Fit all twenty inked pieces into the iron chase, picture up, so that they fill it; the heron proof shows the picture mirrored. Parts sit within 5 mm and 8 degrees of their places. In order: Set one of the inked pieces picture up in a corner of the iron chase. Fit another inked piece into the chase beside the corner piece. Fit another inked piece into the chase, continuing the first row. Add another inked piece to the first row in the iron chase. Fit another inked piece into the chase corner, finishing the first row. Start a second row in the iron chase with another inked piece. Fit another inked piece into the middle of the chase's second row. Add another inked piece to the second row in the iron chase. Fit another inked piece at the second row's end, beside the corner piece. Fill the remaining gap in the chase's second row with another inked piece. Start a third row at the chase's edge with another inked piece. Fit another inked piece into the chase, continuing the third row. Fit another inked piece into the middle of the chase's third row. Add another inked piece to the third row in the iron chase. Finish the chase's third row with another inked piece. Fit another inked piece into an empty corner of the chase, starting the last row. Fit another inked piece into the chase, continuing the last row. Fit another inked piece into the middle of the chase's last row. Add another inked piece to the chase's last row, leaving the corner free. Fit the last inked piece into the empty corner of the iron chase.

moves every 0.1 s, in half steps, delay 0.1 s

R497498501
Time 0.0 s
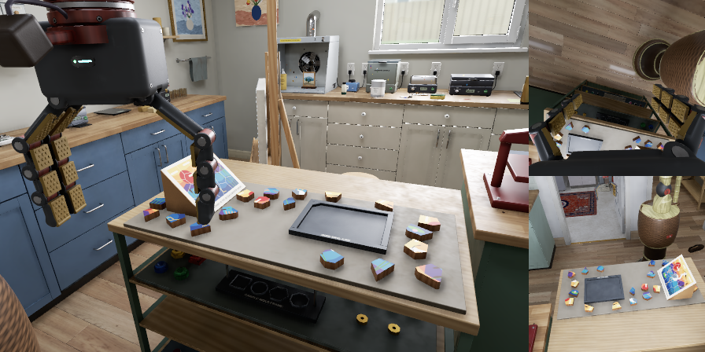C522 R462543318499600500401499512132e365441339

B500498500
B501493500
R498496499 B501485500
B502477500
B503470501
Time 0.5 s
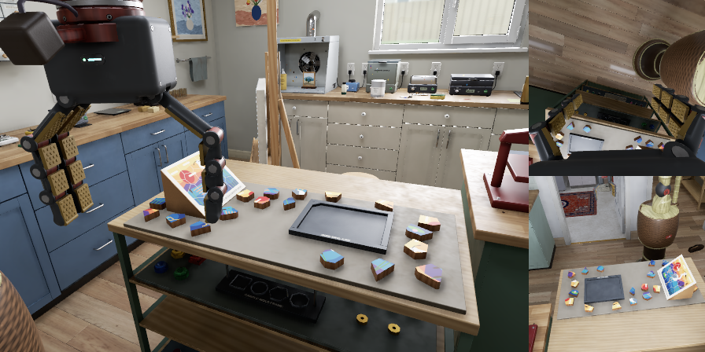C522 R467542318500600500401500512132e370441339

B504463501
B504457501
R500498500 B504451500
B505446500
B505443500
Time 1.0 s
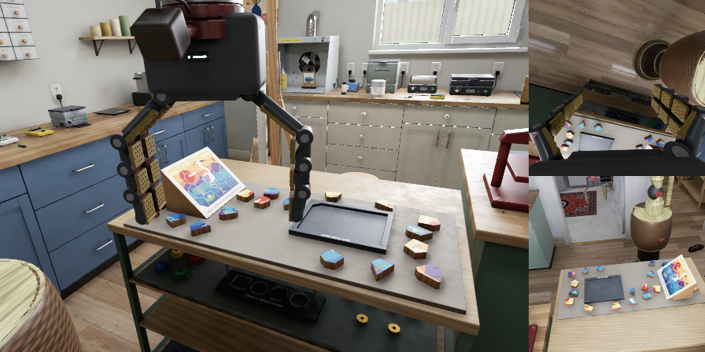C522 R490543317499600500401499512132e393441338

B505440501
B505439501
B506438501
B506438501
B505439501
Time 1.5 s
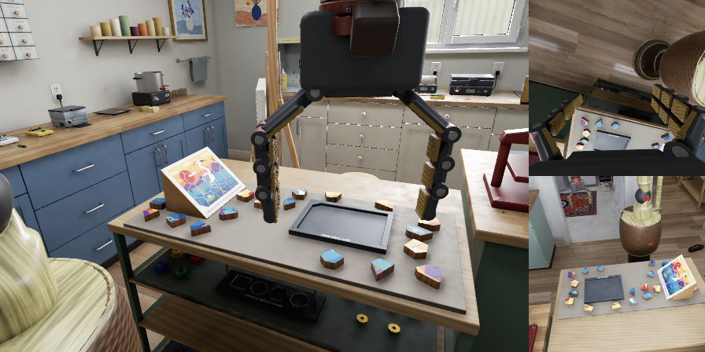C522 R517543317499600500401499512132e417441338

B505442501
B505445500
B505450500
B504455500
B503461501
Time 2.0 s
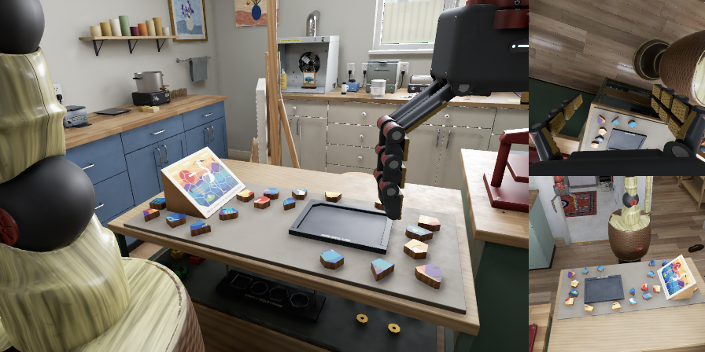C522 R545543316499600500401499512132e445441337

B503467501
B502475501
B502483500
B501490500
hold
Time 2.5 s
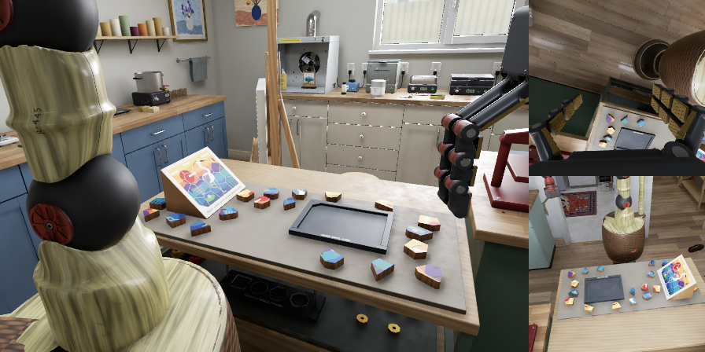C522 R559543316499600500401499512132e461441337

hold
hold
R498498503
R494500510500498500500
R480504530500494500500
